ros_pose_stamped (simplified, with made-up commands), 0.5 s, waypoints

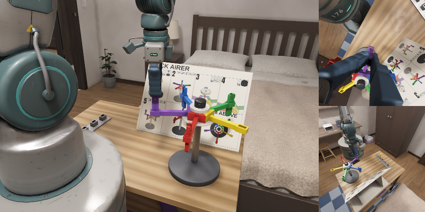R 360 9 274, 2 1 -100, 80 61 2, 9. Camera -121 -410 543, 69 58 -44, 65 -76 1
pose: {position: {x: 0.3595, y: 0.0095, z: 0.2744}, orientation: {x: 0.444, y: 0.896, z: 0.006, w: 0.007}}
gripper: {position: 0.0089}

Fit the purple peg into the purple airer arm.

pose: {position: {x: 0.3594, y: 0.0094, z: 0.2616}, orientation: {x: 0.444, y: 0.896, z: 0.006, w: 0.007}}
gripper: {position: 0.0000}
